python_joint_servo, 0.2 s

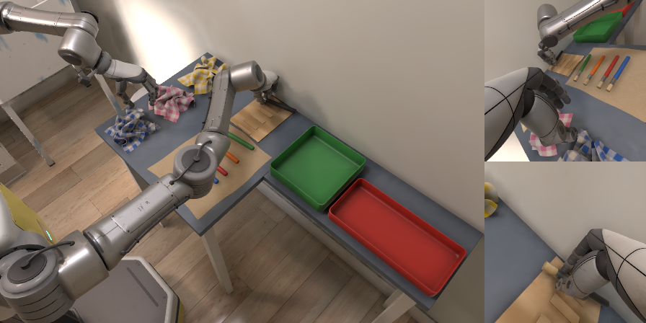R joints 79 14 -63 40 55 -53 33, 891 -19 25, 2 0 -100, 97 24 2, 2, tips 16 37 134, 17 62 135, 7 48 70, -11 45 61. L joints 84 77 -74 116 -93 52 -146, 544 159 153, -5 -10 -99, -87 50 0, 44, tips 14 -21 134, 25 -81 136, 6 -81 136, -11 -81 131. Torso joints 579. Base. Camera 262 -660 968, 35 44 -83, 72 -69 -7
right.servo_j([1.377, 0.241, -1.106, 0.703, 0.963, -0.931, 0.574])
right.gripper.move(0.002)
right.move_thumb(0.016, 0.037, 0.134)
right.move_index(0.017, 0.062, 0.135)
right.move_middle(0.007, 0.048, 0.070)
right.move_ring(-0.011, 0.045, 0.061)
left.servo_j([1.463, 1.340, -1.285, 2.026, -1.624, 0.900, -2.543])
left.gripper.move(0.044)
left.move_thumb(0.014, -0.021, 0.134)
left.move_index(0.025, -0.081, 0.136)
left.move_middle(0.006, -0.081, 0.136)
left.move_ring(-0.011, -0.081, 0.131)
torso.move(0.579)
base.move(0.000, 0.000, 0.000)

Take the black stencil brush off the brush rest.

right.servo_j([1.388, 0.264, -1.137, 0.741, 0.984, -0.939, 0.600])
right.gripper.move(0.000)
right.move_thumb(0.017, 0.056, 0.128)
right.move_index(0.020, 0.044, 0.128)
right.move_middle(0.007, 0.049, 0.067)
right.move_ring(-0.011, 0.047, 0.060)
left.move_thumb(0.014, -0.020, 0.134)
